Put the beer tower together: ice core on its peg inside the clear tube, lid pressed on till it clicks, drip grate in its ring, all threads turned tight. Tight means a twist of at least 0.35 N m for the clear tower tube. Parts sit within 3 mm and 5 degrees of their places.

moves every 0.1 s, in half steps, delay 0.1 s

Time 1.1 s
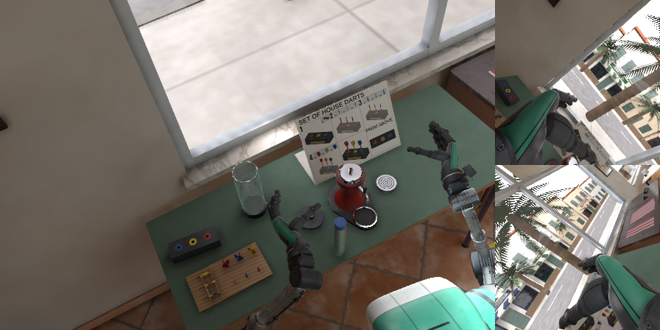C552 R593763461429494570570499571096t515488623i521606624m504606625r487607622l472604602e640845394 L498751407545507589589494456096t515512623i521394624m504394625r487393622l472396602e451813328

hold
R501496498 L501496498
R501488498e481498500 L501488496e510500507
R501478496e468492496 L501478496e517496512
R501466496502500501500e467482492 L501468496e518486508
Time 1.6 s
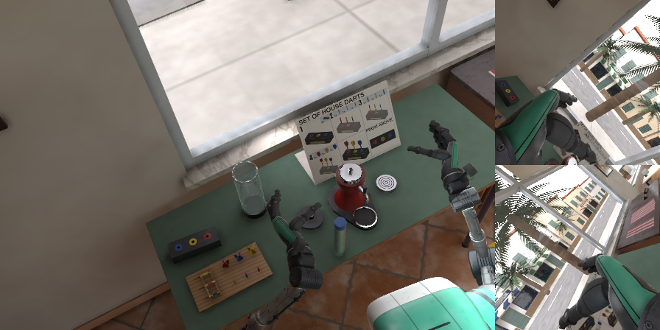C552 R593761461429494570570499571096t515488623i521606624m504606625r487607622l472604602e636844394 L498748406545507589589494455096t515512623i521394624m504394625r487393622l472396602e453812330

R503462497e472474489 L501462496e518478504
R501454496e471464491 L501456498502500501500e520472504
R501448498e468456494 L500450500e521466507
R500448500e470454495 L500448500e521464507
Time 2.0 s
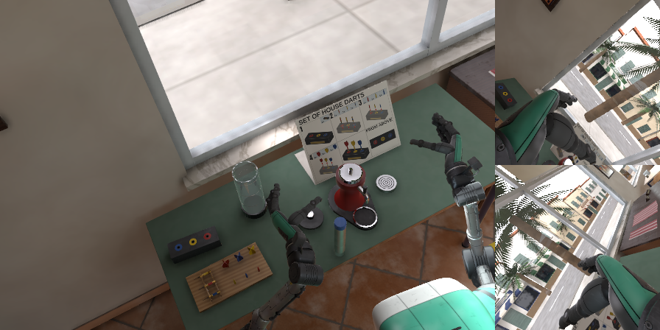C552 R593751460429493570570499571096t515488623i521606624m504606625r487607622l472604602e630836392 L498739406545506589589495455096t515512623i521394624m504394625r487393622l472396602e457806331

R500454500e478458491 L500454500e518464502
R500460500e483462486 L500460500e514466496
R500460500e485462487 L501460498e514466496
R500458500e485460489 L500458500e513466498
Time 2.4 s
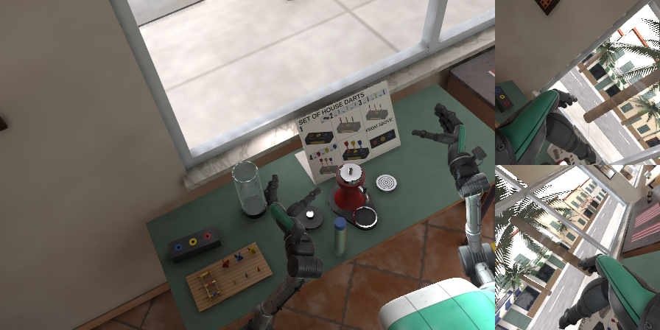C552 R593741460429493570570499571096t515488623i521606624m504606625r487607622l472604602e626827390 L498729405545506589589495455096t515512623i521394624m504394625r487393622l472396602e461799331

R500460500e485462489 L500460500e513466498
R500460500e485460489 L499460502e513464498
R500460500e487460489 L500460500e513464498
R500460500e488460490 L500462500e511466497
